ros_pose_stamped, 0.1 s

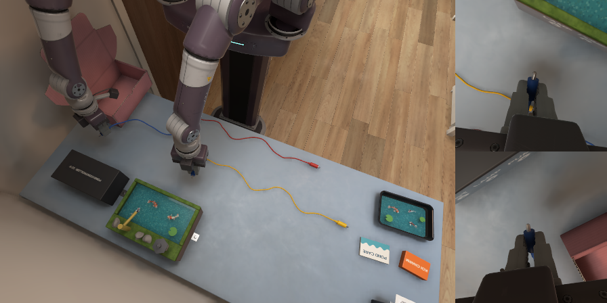R 510 -270 122, 6 -3 -100, -32 -95 1, 12. L 514 79 122, 10 3 -99, 24 -97 0, 12. Base. Camera 712 283 827, -38 -17 -91, -40 92 0
right_pose: {position: {x: 0.5101, y: -0.2703, z: 0.1222}, orientation: {x: 0.987, y: -0.160, z: 0.030, w: 0.012}}
right_gripper: {position: 0.0123}
left_pose: {position: {x: 0.5138, y: 0.0787, z: 0.1225}, orientation: {x: -0.991, y: -0.121, z: -0.052, w: 0.008}}
left_gripper: {position: 0.0123}
base: {forward: 0.0000, left: 0.0000, turn_left: 0.000}

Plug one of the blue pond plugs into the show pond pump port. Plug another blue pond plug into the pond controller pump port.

right_pose: {position: {x: 0.5379, y: -0.3002, z: 0.0849}, orientation: {x: 0.997, y: -0.073, z: 0.039, w: 0.005}}
right_gripper: {position: 0.0000}
left_pose: {position: {x: 0.5357, y: 0.0305, z: 0.0855}, orientation: {x: -0.997, y: -0.056, z: -0.052, w: 0.001}}
left_gripper: {position: 0.0000}
base: {forward: 0.0001, left: -0.0001, turn_left: 0.000}
